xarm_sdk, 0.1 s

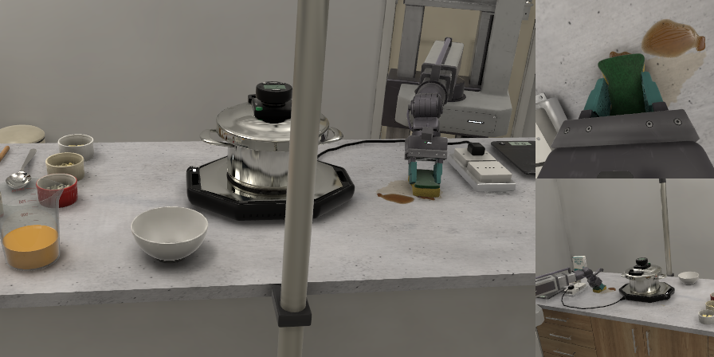R 641 -16 28, 53 11 -84, 21 -98 0, 48. Base. Camera 2171 -44 703, -88 -21 -42, -25 97 4
arm.set_servo_cartesian([641.3, -16.3, 27.5, 179.9, -32.9, 12.1])
arm.set_gripper_position(435)
base.move(0.0, 0.0, 0.0)

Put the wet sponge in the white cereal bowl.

arm.set_servo_cartesian([653.2, -62.7, 27.5, 179.9, -32.7, 12.1])
arm.set_gripper_position(422)
